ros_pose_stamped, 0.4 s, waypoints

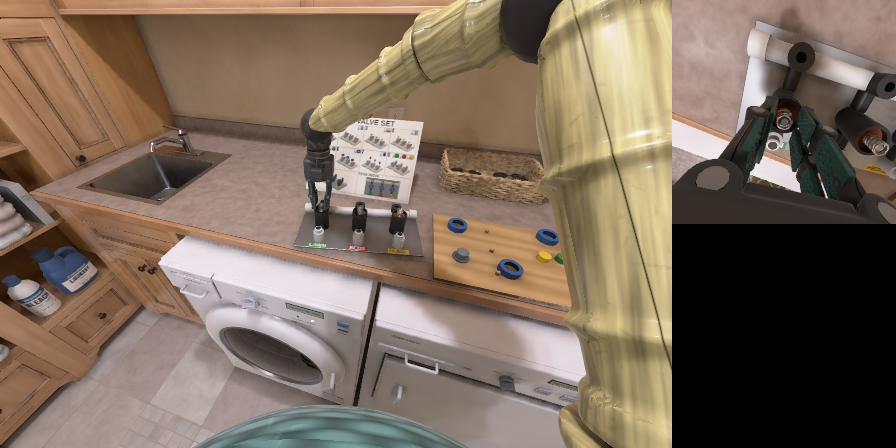R 767 117 114, -1 0 -100, -1 -100 0, 26. Base. Camera 135 8 558, 76 7 -65, 10 -100 0
pose: {position: {x: 0.7672, y: 0.1172, z: 0.1138}, orientation: {x: -1.000, y: 0.007, z: 0.003, w: 0.001}}
gripper: {position: 0.0260}
base: {forward: 0.0000, left: 0.0000, turn_left: 0.000}

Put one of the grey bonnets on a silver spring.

pose: {position: {x: 0.7611, y: 0.0765, z: 0.1438}, orientation: {x: -1.000, y: 0.007, z: 0.003, w: 0.001}}
gripper: {position: 0.0470}
